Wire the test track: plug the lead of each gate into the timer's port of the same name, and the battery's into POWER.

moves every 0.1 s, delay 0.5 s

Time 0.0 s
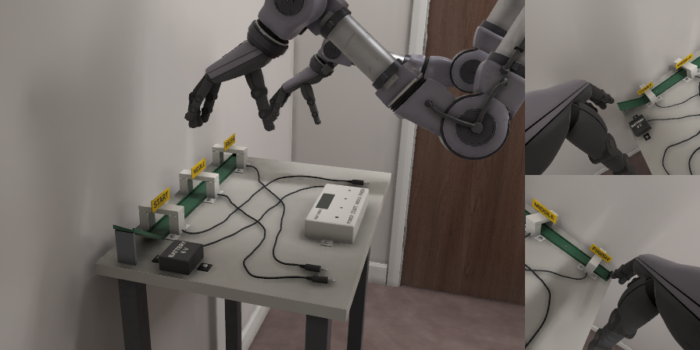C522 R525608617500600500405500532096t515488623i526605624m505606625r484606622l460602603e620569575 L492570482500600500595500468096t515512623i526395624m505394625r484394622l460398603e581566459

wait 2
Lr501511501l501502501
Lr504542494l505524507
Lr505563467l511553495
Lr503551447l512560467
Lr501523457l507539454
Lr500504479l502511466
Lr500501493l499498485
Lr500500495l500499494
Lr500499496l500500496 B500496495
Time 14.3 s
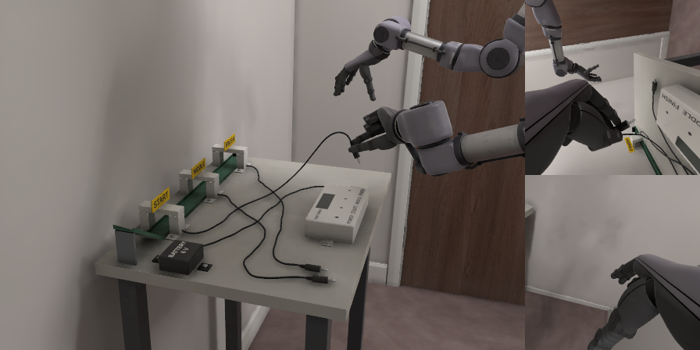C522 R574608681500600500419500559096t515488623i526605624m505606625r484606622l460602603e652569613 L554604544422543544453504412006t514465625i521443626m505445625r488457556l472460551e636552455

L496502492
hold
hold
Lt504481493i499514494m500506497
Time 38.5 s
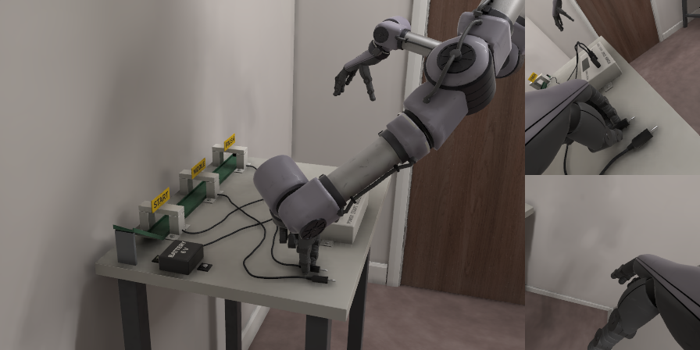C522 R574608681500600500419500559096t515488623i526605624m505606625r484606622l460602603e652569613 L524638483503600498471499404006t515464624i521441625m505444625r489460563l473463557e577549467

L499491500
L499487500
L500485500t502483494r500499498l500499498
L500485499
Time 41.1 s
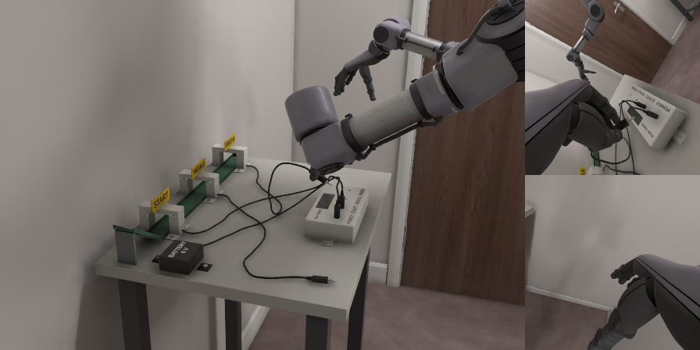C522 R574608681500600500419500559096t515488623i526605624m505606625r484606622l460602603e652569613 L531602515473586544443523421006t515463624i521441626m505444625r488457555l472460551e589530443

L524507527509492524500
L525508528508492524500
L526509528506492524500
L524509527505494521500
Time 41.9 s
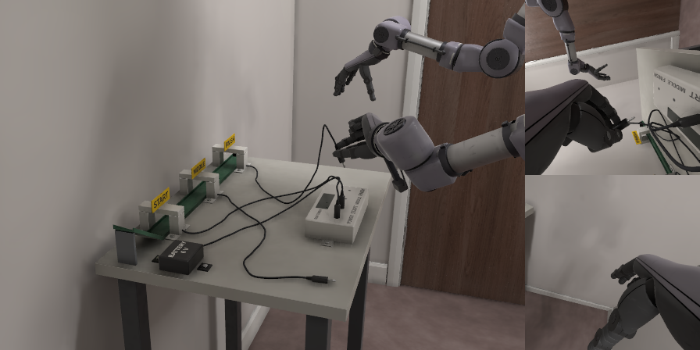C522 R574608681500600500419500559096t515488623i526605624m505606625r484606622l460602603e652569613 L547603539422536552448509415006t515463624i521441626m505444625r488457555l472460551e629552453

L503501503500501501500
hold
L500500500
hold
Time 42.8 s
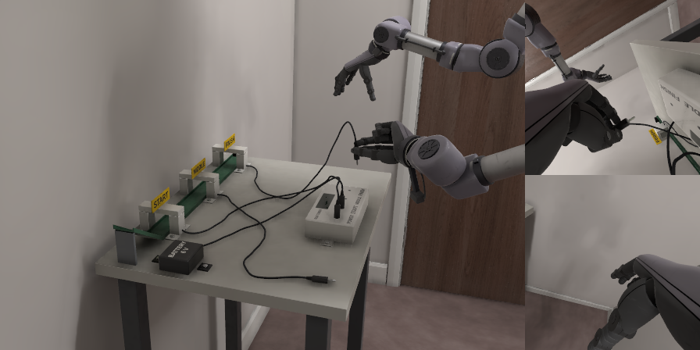C522 R574608681500600500419500559096t515488623i526605624m505606625r484606622l460602603e652569613 L556606549415517549450503413006t515463624i521441626m505444625r488457555l472460551e645560469

L496525501502500506500
L493522502
L494515502500500501500
L496511501
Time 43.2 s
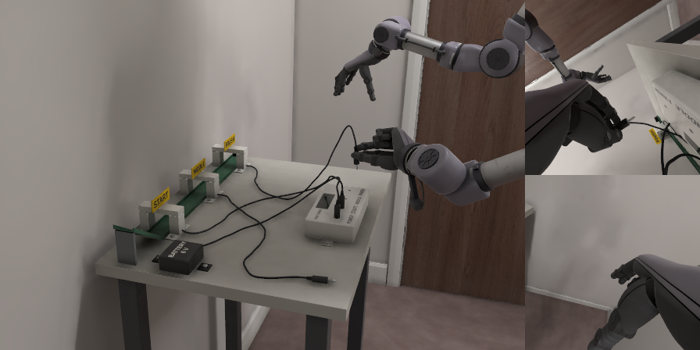C522 R574608681500600500419500559096t515488623i526605624m505606625r484606622l460602603e652569613 L557611549414511550450502413006t515463624i521441626m505444625r488457555l472460551e645562473

L499508500
L500506499
L500505499
L500504499
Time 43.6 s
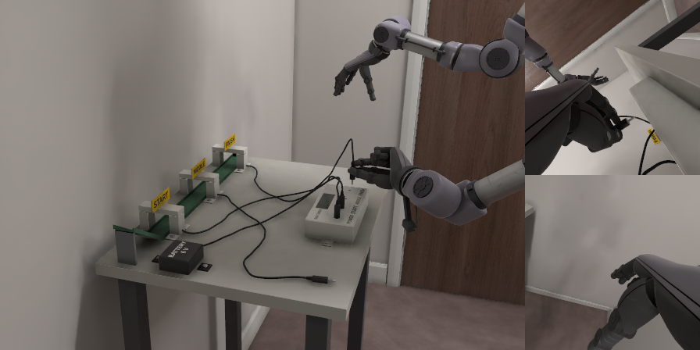C522 R574608681500600500419500559096t515488623i526605624m505606625r484606622l460602603e652569613 L554620550413505550450501413006t515463624i521441626m505444625r488457555l472460551e641566479

hold
L501502500
hold
hold
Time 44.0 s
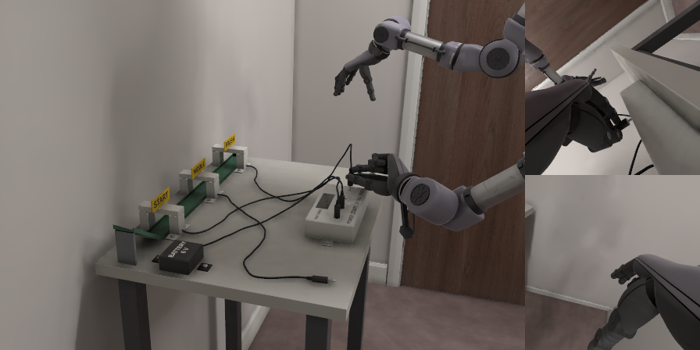C522 R574608681500600500419500559096t515488623i526605624m505606625r484606622l460602603e652569613 L554622550413505550450501413006t515463624i521441626m505444625r488457555l472460551e640567481

hold
L500502499t503479492i499511495m500509495
L501504499t504473488i499515494m500512493r500500501
L501505499t504472488m500513493
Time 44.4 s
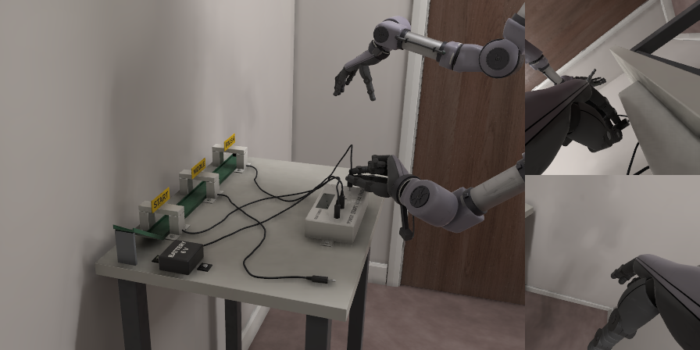C522 R574608681500600500419500559096t515488623i526605624m505606625r484606622l460602603e652569613 L554623550413505550450501413006t515463624i521441626m505444625r488457555l472460551e640567481

L501506499
L501507498
L501506498
L501507498
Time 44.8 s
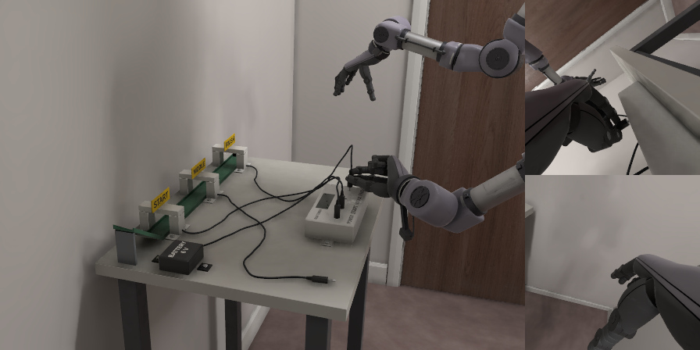C522 R574608681500600500419500559096t515488623i526605624m505606625r484606622l460602603e652569613 L554623550413505550450501413005t514463624i521441625m505445625r488457555l472460551e640568481

L502508498
L502508498
L502508497499499499500
L502508497
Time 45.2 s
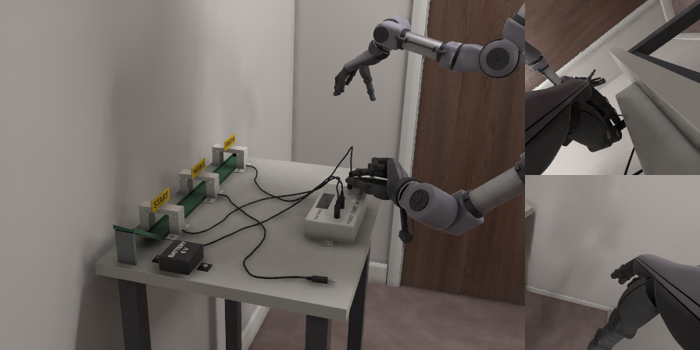C522 R574608681500600500419500559096t515488623i526605624m505606625r484606622l460602603e652569613 L554624550414505550450501413005t514463624i521441626m505445625r488457556l472460551e639568482

hold
hold
L502506496
hold
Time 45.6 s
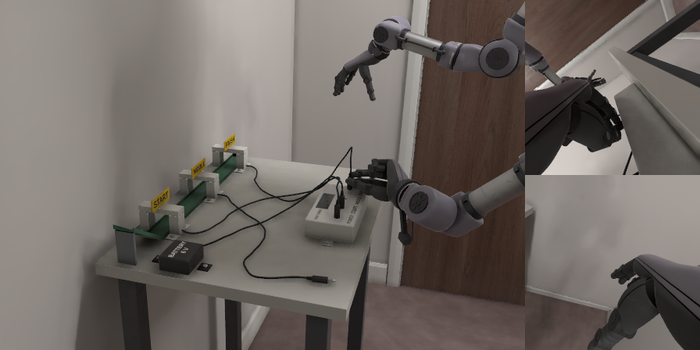C522 R574608681500600500419500559096t515488623i526605624m505606625r484606622l460602603e652569613 L554625550413504550450502413005t513462624i521441626m505444625r488457556l472460551e639568483

L502507496
L502508497
L502508497
L502508497
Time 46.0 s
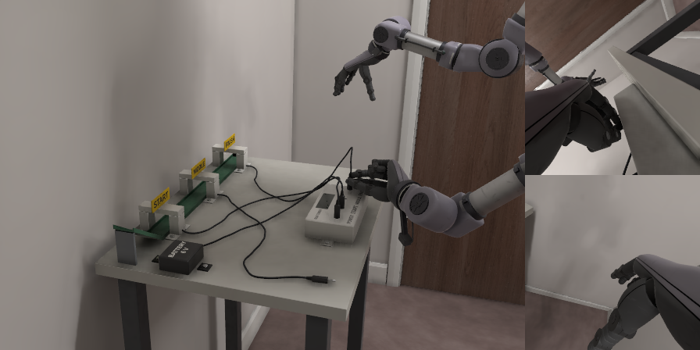C522 R574608681500600500419500559096t515488623i526605624m505606625r484606622l460602603e652569613 L554625550413504550450502413005t513462624i521441626m505444625r488457556l472460551e639568483

hold
hold
L501503497t505474489m500513494r500500499
L500500499t505477490i499514495m500511494
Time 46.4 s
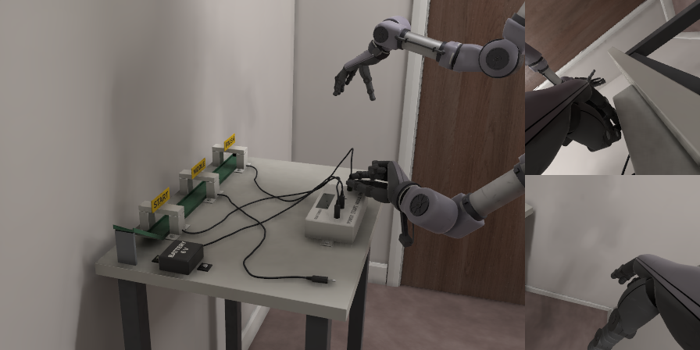C522 R574608681500600500419500559096t515488623i526605624m505606625r484606622l460602603e652569613 L554626549413504550450502413005t513462624i521441626m505444625r488457556l472460551e639568483

L499498499t504479491i499513495m500511495
L499497500499500500500t504480492i499512496m500510495
hold
Lt503481493
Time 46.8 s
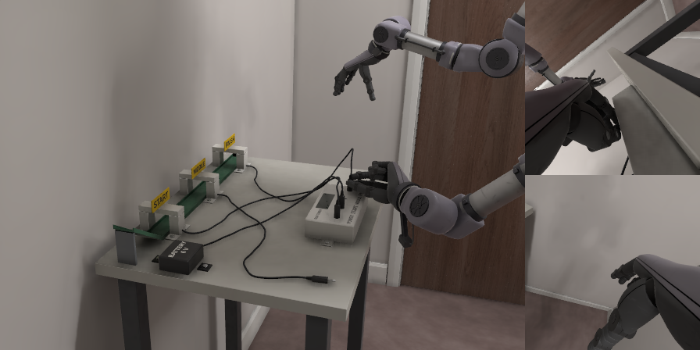C522 R574608681500600500419500559096t515488623i526605624m505606625r484606622l460602603e652569613 L554626549413504550450502413005t513462624i521441626m505444625r488457556l472460551e639568483

Lt502482493i499512496m500509496
hold
Li499511496
Lt501488495i499507497m500504497r500501503l500500502
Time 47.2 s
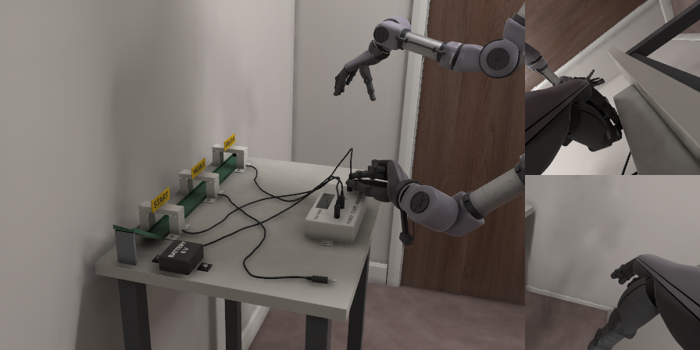C522 R574608681500600500419500559096t515488623i526605624m505606625r484606622l460602603e652569613 L554625549413505549450501413005t515462624i522441626m505444625r488457555l472460551e639568482

L499500500t500500499i500499499m500496499r500501505l501502505
L500500500t500509500i501494499m500491500r501504507l501503506
L502499498t500510501i501494500m500491501r500502507l501502506
L510496494t500510501i500495500r500501506l500500504
L518493486500500499500t500504500i500498500
L521487473499501494500
L517484460498503488500t500499500
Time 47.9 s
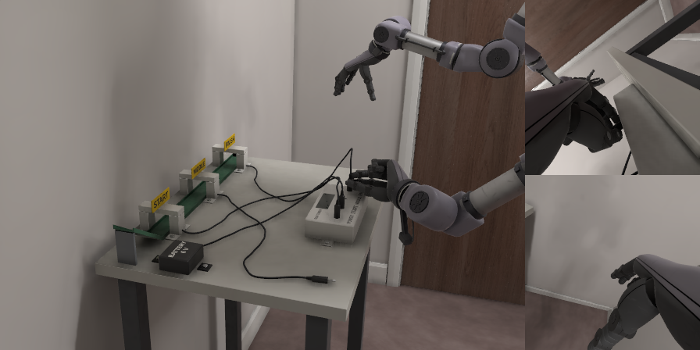C522 R574608681500600500419500559096t515488623i526605624m505606625r484606622l460602603e652569613 L554625550413505550450501413010t515465624i522438625m505440624r489459560l473462555e639568482

L506487451497507481500
L497494448497510476500
L488497451495511474500
L484498453492511473500
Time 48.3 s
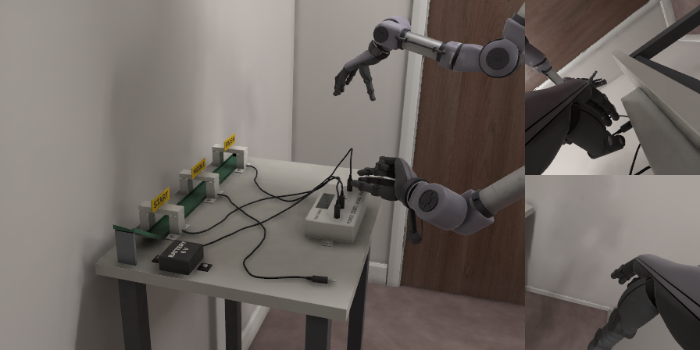C522 R574608682500600500419500559096t515488623i526605624m505606625r484606622l460602603e652569613 L560622544414508550450502413024t515473624i522434625m505434625r489460566l473462559e644564476

L478496457489509473500
L474495461486506473500
L472495465484502474500
L471496467482499475500
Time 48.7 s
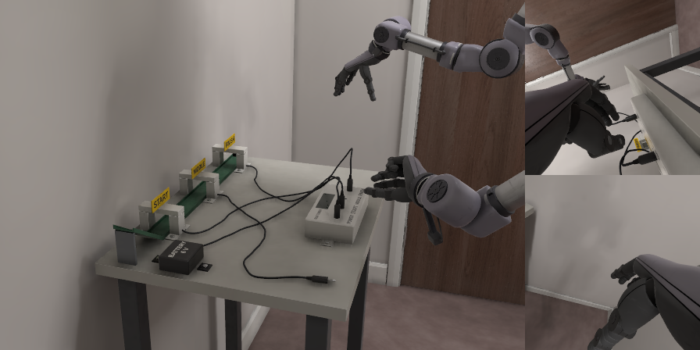C522 R574608681500600500419500559096t515488623i526605624m505606625r484606622l460602603e652569613 L561620524428536559442515420023t515472625i522434625m505434625r489460566l473462559e634551453

L472498469481496477500
L472499470480493478500
L474501471480491479500
L474503469480489479500
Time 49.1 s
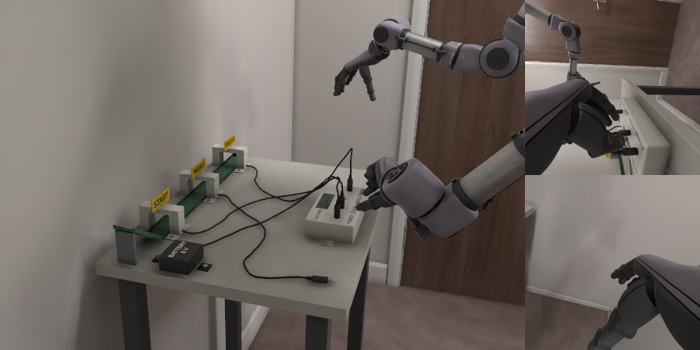C522 R574608681500600500419500559096t515488623i526605624m505606625r484606622l460602603e652569613 L552619507454570554442522422023t515472625i522434625m505434625r489460566l473462559e612537441

L472506467480487480500
L471511466482486481500
L473518468486489485500
L478524472491493490500
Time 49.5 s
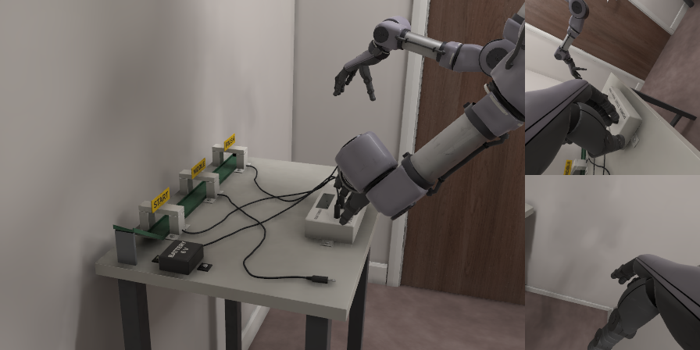C522 R574608681500600500419500559096t515488623i526605624m505606625r484606622l460602603e652569613 L541619494476593529455516412023t515472625i522434625m505434625r489460566l473462559e596529439

L487526482496497495500
L494524491
L499515499
hold
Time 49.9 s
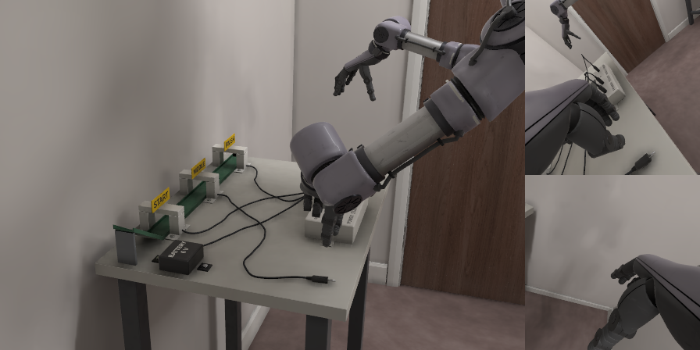C522 R574608681500600500419500559096t515488623i526605624m505606625r484606622l460602603e652569613 L530624478499600502474502404023t515472625i522434625m505434625r489460566l473462559e587536448

L500501500
hold
L500501500
L499504500500498500500
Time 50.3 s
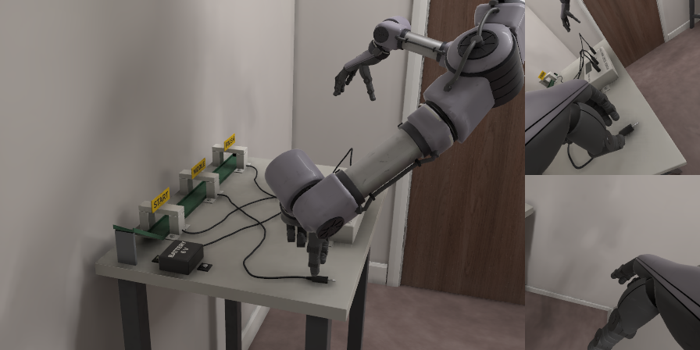C522 R574608681500600500419500559096t515488623i526605624m505606625r484606622l460602603e652569613 L527633473504600499476500403023t515472625i522434625m505434626r489460566l473462559e581544458

L499508499500496499500
L499511499500496499500
L499511499
L499508500500499501500
L500505500
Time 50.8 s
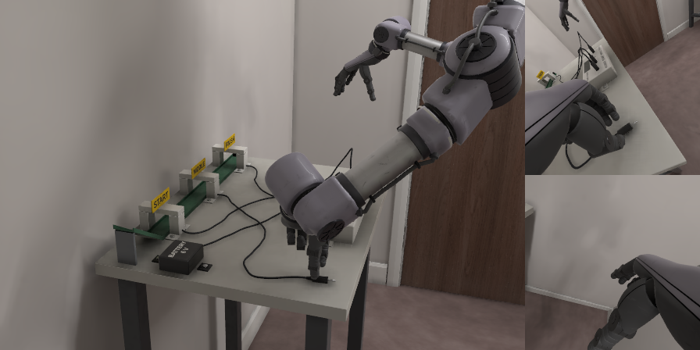C522 R574608681500600500419500559096t515488623i526605624m505606625r484606622l460602603e652569613 L527633473504600499476500403023t515472625i522434625m505434626r489460566l473462559e581545459

hold
hold
L501502500t500498500i500501500m500502500
L501502501t500495500i500504500m500505500
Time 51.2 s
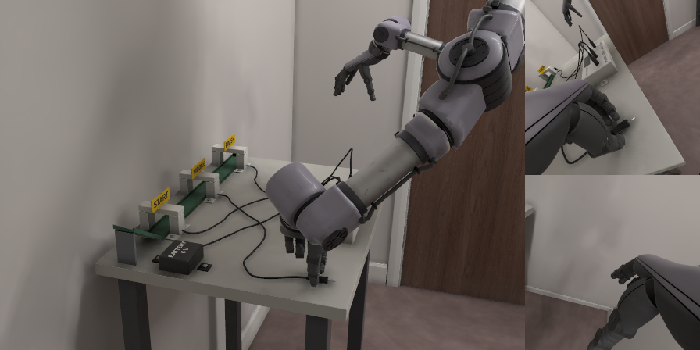C522 R574608681500600500419500559096t515488623i526605624m505606625r484606622l460602603e652569613 L526637473505600499481500402023t515472625i522434625m505434626r489460566l473462559e579547463

hold
Lt500494500i500504500m500505500
Lt500494499i500504500m500505500
Lt500493499i500504500m500505500
Lt500493499i500504500m500505500
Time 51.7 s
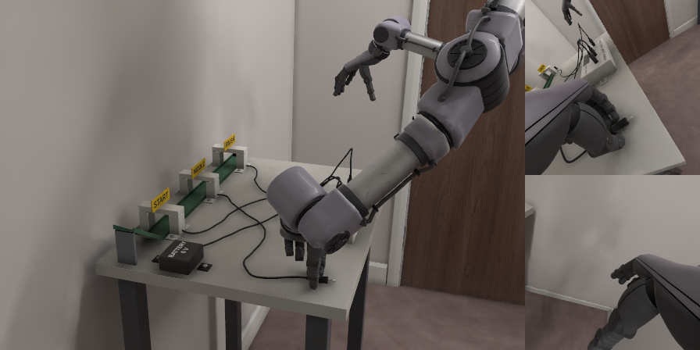C522 R574608681500600500419500559096t515488623i526605624m505606625r484606622l460602603e652569613 L526638473504600499481500402021t515472625i522435625m505436625r489460566l473462559e580547463

Lt500495500i500505500m500505500
Lt500497499i500501499m500501499
Lt501490497i500504498m500503498r500499498l500500499
Lt501484494i500506497m500506496r500500497l500500497
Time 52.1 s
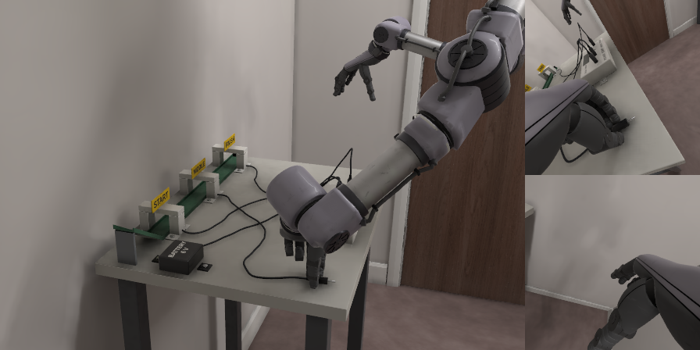C522 R574608681500600500419500559096t515488623i526605624m505606625r484606622l460602603e652569613 L526638473504600499481500402010t515466625i522440625m505443625r489460566l473462559e580547462

Lt502483493i499508497m500507496r500500497
Lt502483494m500508497r500500497
Lr500500497l500500498
L500500501r500500497l500500498
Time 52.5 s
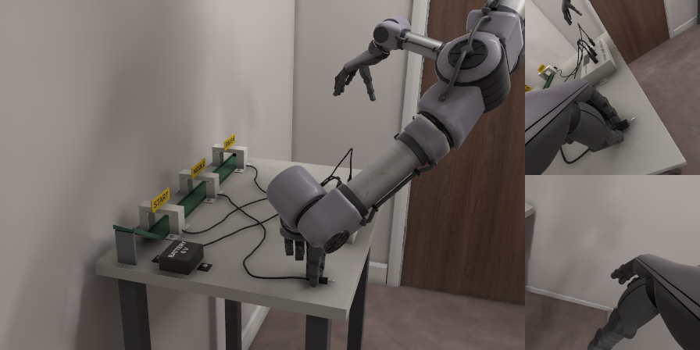C522 R574608681500600500419500559096t515488623i526605624m505606625r484606622l460602603e652569613 L526638473504600499481500402008t515465625i521441625m505444625r489460566l473462559e580547462

L500498501r500500497l500500498
L500495500i499508497r500499497l500499498
L500491500
L501488499
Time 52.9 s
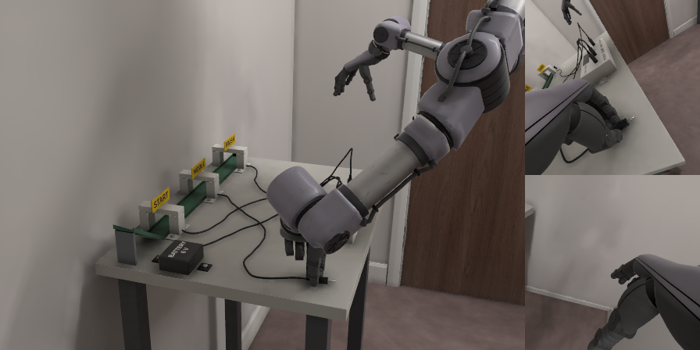C522 R574608681500600500419500559096t515488623i526605624m505606625r484606622l460602603e652569613 L526638473504600499481500402006t515464624i521441625m505445625r489460562l473462556e580547463

L500485500r500499498l500499498
L500485500
L500486500
L500491500
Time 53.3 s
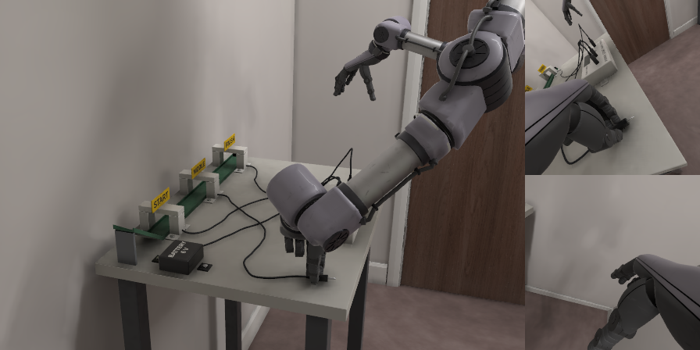C522 R574608681500600500419500559096t515488623i526605624m505606625r484606622l460602603e652569613 L526636473504600499481500402006t515464624i521441625m505445625r488459558l473462553e581546461

hold
L500500500
hold
hold
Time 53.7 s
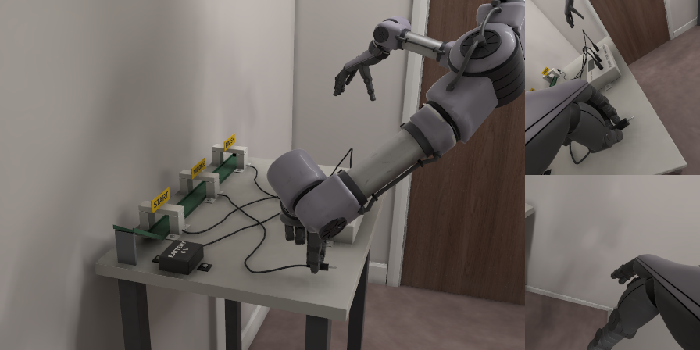C522 R574608681500600500419500559096t515488623i526605624m505606625r484606622l460602603e652569613 L526630473504600499481500402006t515464624i521441625m505445625r488458556l472461551e583542455

hold
L500489501501501502500
L501478504503503504500
L502471509507506508500
L504471515511509511500
L505473521514512514500
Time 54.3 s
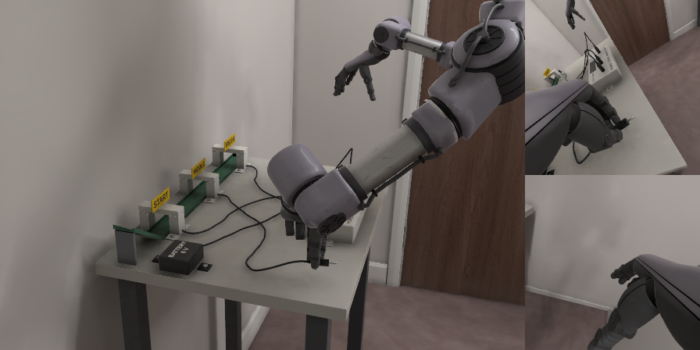C522 R574608681500600500419500559096t515488623i526605624m505606625r484606622l460602603e652569613 L526629473504600499481500402006t515464624i521441625m505445625r488458556l472461551e583542455

L505476524516513515500
L506480526518512516500
L506483527518511516500
L507486529518509517500
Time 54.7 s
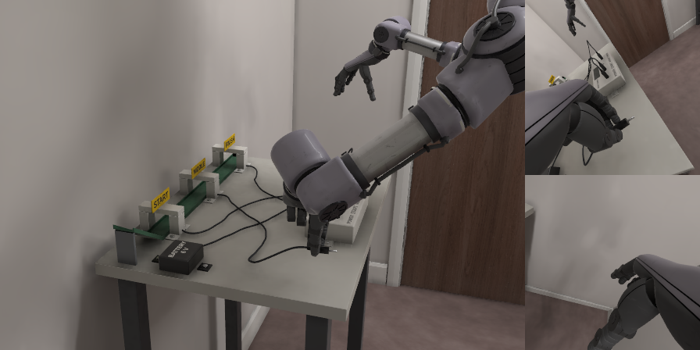C522 R574608681500600500419500559096t515488623i526605624m505606625r484606622l460602603e652569613 L527621476496600505475504403006t515464624i521441625m505445625r488458556l472461551e586532446

L507488531518507518500
L509490532517505519500
L510491534516503521500
L511493537514499522500
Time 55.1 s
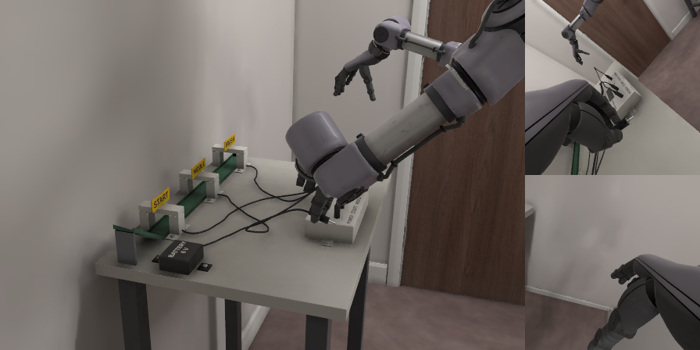C522 R574608681500600500419500559096t515488623i526605624m505606625r484606622l460602603e652569613 L528611487478593530456518412006t515464624i521441625m505445625r488458556l472461551e589525440

L514495539513496523500
L518497540510494524500
L522500540507492524500
L526504539503491524500
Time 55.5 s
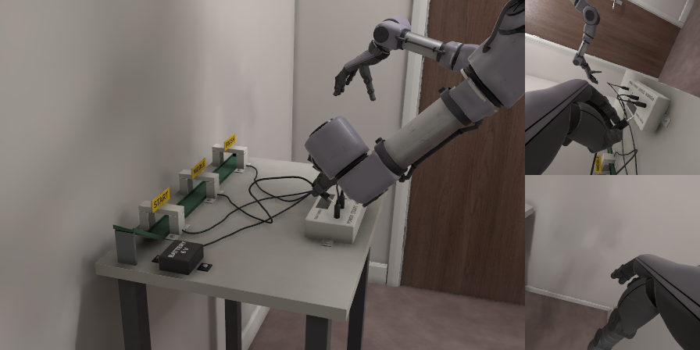C522 R574608681500600500419500559096t515488623i526605624m505606625r484606622l460602603e652569613 L531605501460575553443525422006t515464624i521441625m505445625r488458556l472461551e595528439

L528507537501490523500
L529508535500491521500
L528509532499493518500
L523508525499497512500
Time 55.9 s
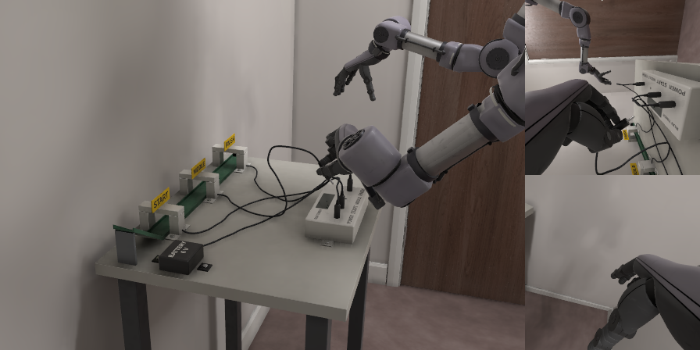C522 R574608681500600500419500559096t515488623i526605624m505606625r484606622l460602603e652569613 L536602517436548560440518422006t515464624i521441625m505445625r488458556l472461551e610537441

L517506517500499506500
L509504509
hold
hold
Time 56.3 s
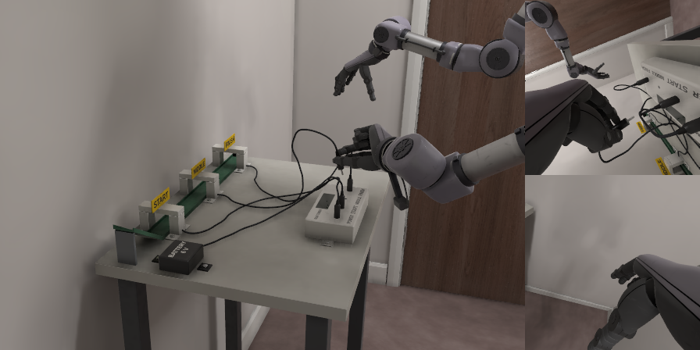C522 R574608681500600500419500559096t515488623i526605624m505606625r484606622l460602603e652569613 L547604532417524550448502414006t515464624i521441625m505445625r488458556l472461551e634551453

hold
hold
hold
L501506499502500503500
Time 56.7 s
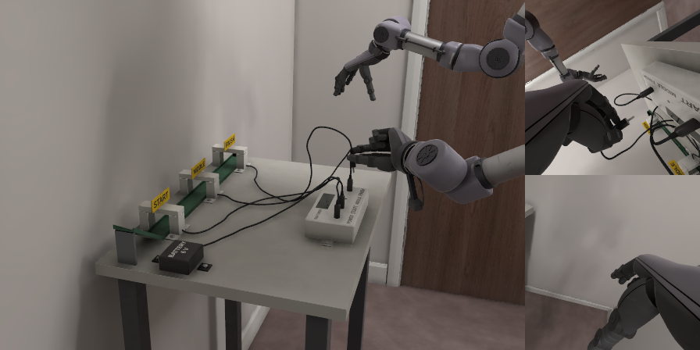C522 R574608681500600500419500559096t515488623i526605624m505606625r484606622l460602603e652569613 L553606538414517548451497413006t515464624i521441625m505445625r488458556l472461551e640555459

L501514498504500506500
L501523499506500508500
L500526500506500508500
L496526502505500506500
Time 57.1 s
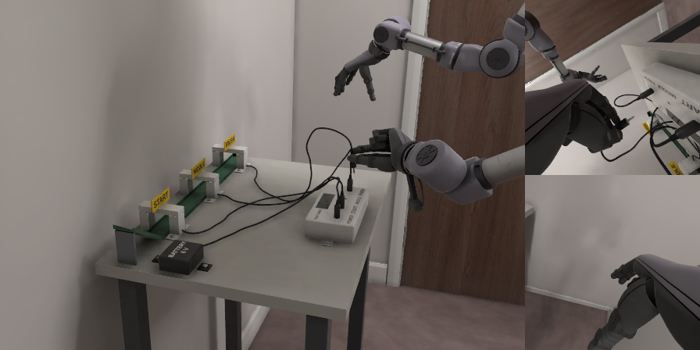C522 R574608681500600500419500559096t515488623i526605624m505606625r484606622l460602603e652569613 L553606538414517549450497413006t515464624i521441625m505445625r488458556l472461551e640554459

L493522504504500504500
L493515504
L496511502500500501500
L499508500
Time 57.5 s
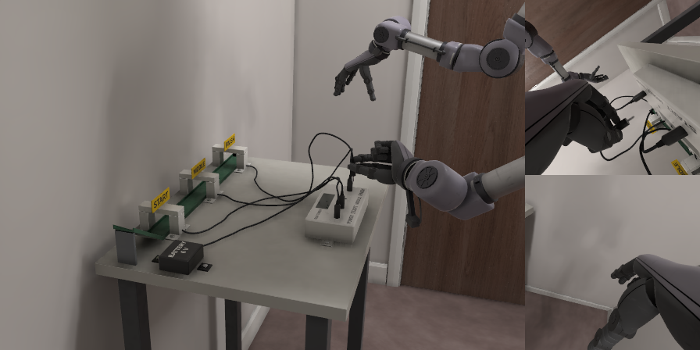C522 R574608681500600500419500559096t515488623i526605624m505606625r484606622l460602603e652569613 L553614538413505550450498413006t515464624i521441625m505445625r488458556l472461551e640560467

L500506499
L500505499
L500505499
hold
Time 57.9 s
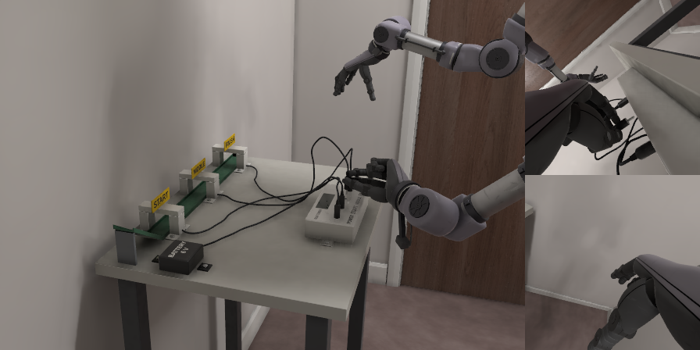C522 R574608681500600500419500559096t515488623i526605624m505606625r484606622l460602603e652569613 L551621539413499550450500413006t515464624i521441625m505445625r488458556l472461551e636565474

hold
hold
hold
L500502499t503476490i499512496m500511494r500499500l500499500
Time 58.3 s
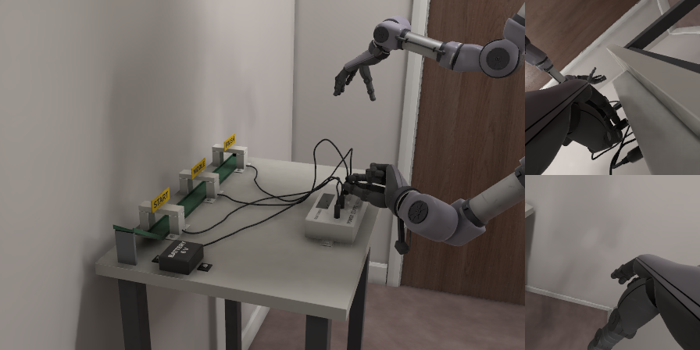C522 R574608681500600500419500559096t515488623i526605624m505606625r484606622l460602603e652569613 L551623539413499550450499413006t515464624i521441625m505445625r488458556l472461551e635566476

L501504499t503474488i499514495m500513493
L501505499t504473488
L501506499
L500506499
L500507499i499515494
L501507498
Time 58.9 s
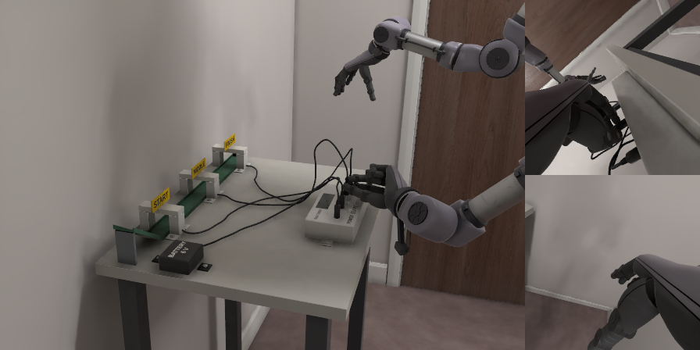C522 R574608681500600500419500559096t515488623i526605624m505606625r484606622l460602603e652569613 L550623538413499550450499413005t515463624i521441625m505445625r488458556l472460551e635566476

L501508498
L501506498
L501506498
hold
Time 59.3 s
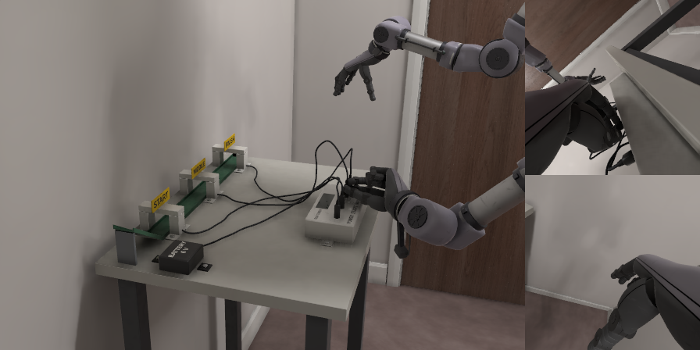C522 R574608681500600500419500559096t515488623i526605624m505606625r484606622l460602603e652569613 L551625538413499550450500413005t514463624i521441625m505445625r488457556l472460551e634567477

hold
L501503499t505475489i499514495l500500499
L500500499t504477491i499513496m500511495
L499498500t504479492i499512496
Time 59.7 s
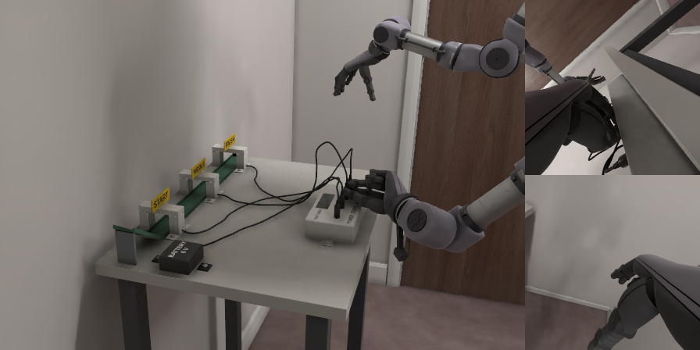C522 R574608681500600500419500559096t515488623i526605624m505606625r484606622l460602603e652569613 L550626538413498550450500413005t514463624i521442625m505445625r488457556l472460551e633567478

L499497500t503480493i499511496m500510495
hold
Lt502481493
hold
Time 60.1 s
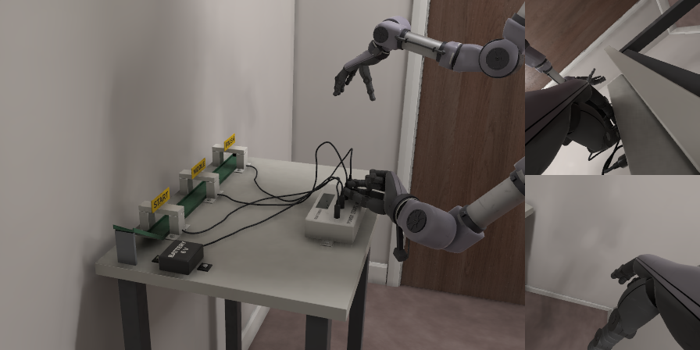C522 R574608681500600500419500559096t515488623i526605624m505606625r484606622l460602603e652569613 L550626539413499550450500413005t514463624i521442625m505445625r488457556l472460551e634567478

hold
Lt502485494i499508497m500507496l500500501
L499500500t501499498i500497499m500495499r500501504l500501504
Lt500515500i501485500m500482500r500501505l500500506
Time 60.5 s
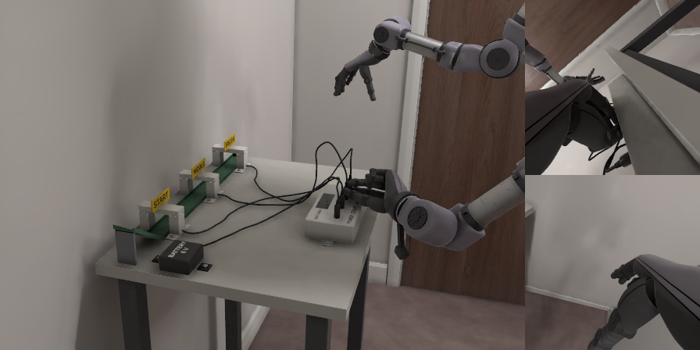C522 R574608681500600500419500559096t515488623i526605624m505606625r484606622l460602603e652569613 L551625538413500550450499413005t515463624i521441626m505445625r488457556l472460550e634567477

L501499499t499521500i502482500m500481500r500503507l501502507
L508496496t499520501i501484500m500483501r500502507l501502506
L515492491t500510500i501493500l500502503
L521484488499500497500
L523475488498500494500m500499500
L521469489496500490500
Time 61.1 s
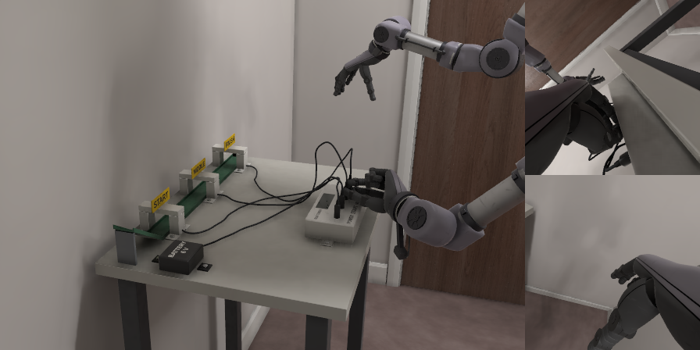C522 R574608681500600500419500559096t515488623i526605624m505606625r484606622l460602603e652569613 L550625538413499550450499413021t516470624i522433625m505434625r488458560l472460555e634567477

L517466491496500486500
L513468494496500486500
L510471496496500488500
L508477497497500492500
